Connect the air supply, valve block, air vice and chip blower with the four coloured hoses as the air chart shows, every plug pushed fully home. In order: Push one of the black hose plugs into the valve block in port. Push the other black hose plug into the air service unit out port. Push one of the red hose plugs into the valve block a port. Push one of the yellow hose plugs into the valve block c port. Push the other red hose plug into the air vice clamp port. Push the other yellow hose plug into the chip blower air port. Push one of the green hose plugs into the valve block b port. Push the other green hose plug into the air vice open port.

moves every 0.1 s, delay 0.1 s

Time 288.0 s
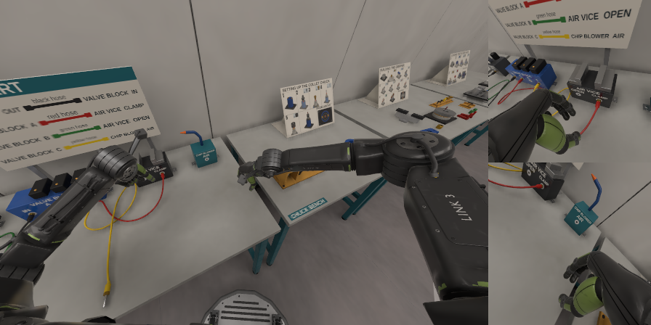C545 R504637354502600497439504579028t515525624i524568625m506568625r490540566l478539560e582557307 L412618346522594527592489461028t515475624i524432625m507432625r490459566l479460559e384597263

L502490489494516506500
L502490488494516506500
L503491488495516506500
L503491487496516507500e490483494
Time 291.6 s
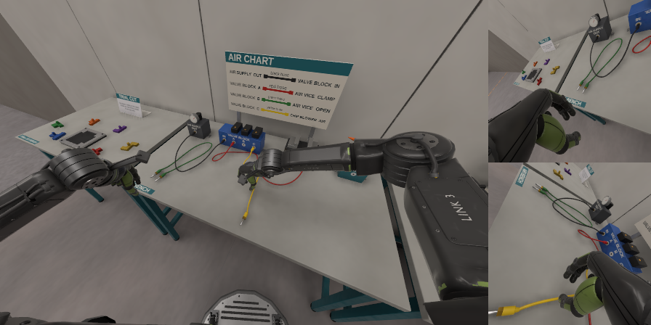C545 R505637354502600497439504579028t515525624i524568625m506568625r490540566l478539560e583557307 L414609330500600501546501411028t515475624i524432625m507432625r490459566l479460559e373577253

B495508544
B496506536
B498505526
B499503517
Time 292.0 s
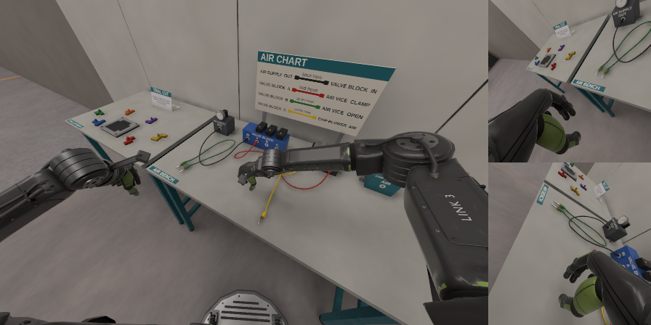C545 R505637354503600497439504579028t515525624i524568625m506568625r490540566l478539560e583557307 L414609330500600501546501411028t515475624i524432625m507432625r490459566l479460559e373577253

hold
hold
hold
hold
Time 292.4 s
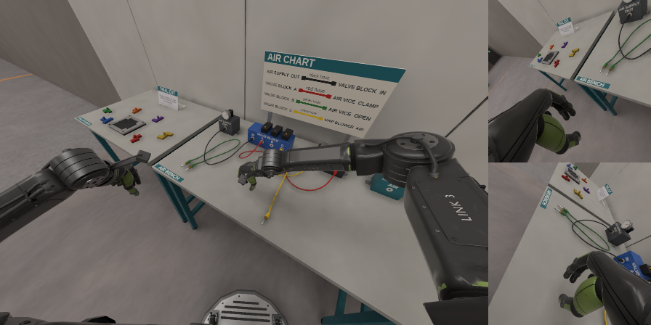C545 R505638354502600496439504579028t515525624i524568625m506568625r490540566l478539560e583557307 L414609330500600501546501411028t515475624i524432625m507432625r490459566l479460559e372577253

hold
R511501486500492500500
R523504474500484500500
R528505469501482501500
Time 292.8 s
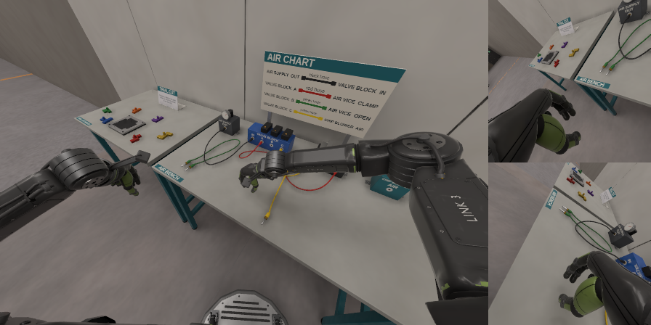C545 R510639349503600497430504571028t515525624i524568625m506568625r490540566l478539560e589557304 L414610330500600501546501411028t515475624i524432625m507432625r490459566l479460559e373577253

R526504471500483501500
R516503482500490500500
hold
R499499498499499500500
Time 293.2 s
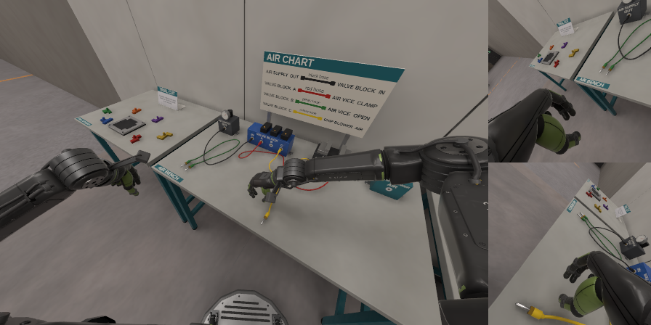C545 R516640341503600498420503560028t515525624i524568625m506568625r490540566l478539560e596556301 L413609330500600501546501411028t515475624i524432625m507432625r490459566l479460559e372577253

R500499499
R501499499500500500500
hold
hold
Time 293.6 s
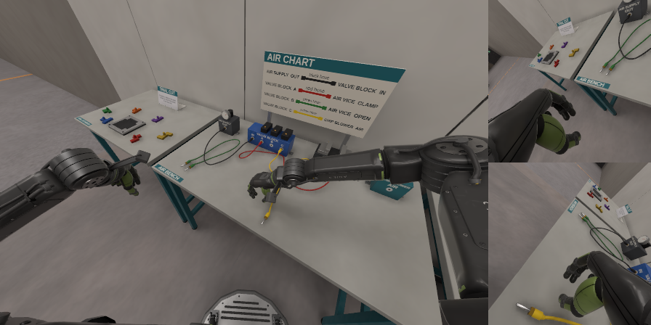C545 R516640341503600498419504559028t515525624i524568625m506568625r490540566l478539560e596555301 L413609330500600501546501411028t515475624i524432625m507432625r490459566l479460559e372577253

hold
hold
R508509490500499500500
R515519480
R518522476500498500500
